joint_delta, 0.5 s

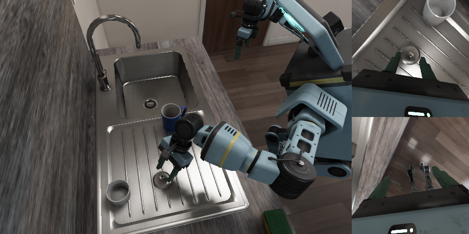R joints 143 1 -68 82 -73 114 -91, 430 46 1072, 0 0 -100, 0 -100 0, 110. L joints 53 106 -15 96 -102 84 -105, 422 689 960, 15 46 -87, 95 -30 1, 50. Torso joints 297. Camera 198 963 1714, 34 -52 -78, -84 -54 0

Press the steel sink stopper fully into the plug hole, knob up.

R500500500501500500500500 L529492435489495437446500
